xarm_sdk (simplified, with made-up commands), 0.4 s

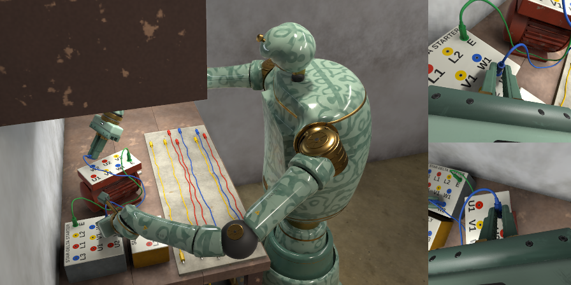R 717 -101 196, 51 39 -76, 61 -80 0, 11. L 666 120 104, 40 -70 -59, -85 -52 4, 12. Base. Camera 474 1096 1020, -11 -82 -56, -99 13 0
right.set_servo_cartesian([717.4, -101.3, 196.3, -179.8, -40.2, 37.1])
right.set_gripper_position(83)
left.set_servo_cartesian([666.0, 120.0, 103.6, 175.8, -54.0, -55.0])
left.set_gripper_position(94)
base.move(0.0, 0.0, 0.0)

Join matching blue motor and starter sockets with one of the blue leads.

right.set_servo_cartesian([717.5, -101.5, 196.3, -179.7, -40.2, 37.1])
right.set_gripper_position(1)
left.set_servo_cartesian([666.4, 118.4, 84.9, 176.1, -52.1, -55.2])
left.set_gripper_position(1)
base.move(0.0, -0.1, 0.0)
